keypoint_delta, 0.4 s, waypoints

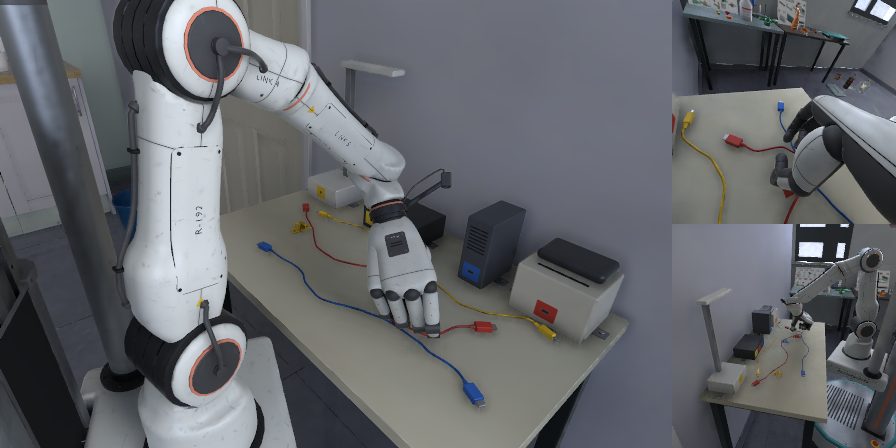R 176 506 572, 33 94 -1, -3 1 -100, 12, tips 24 43 155, 25 91 156, 9 62 105, -14 57 94, -30 56 84. Base. Camera 530, 1 48 88, 100 -2 0

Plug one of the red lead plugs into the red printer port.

R586503506495500504496502513t500500500i500500500m500500500r500500499l500500500 B500500500
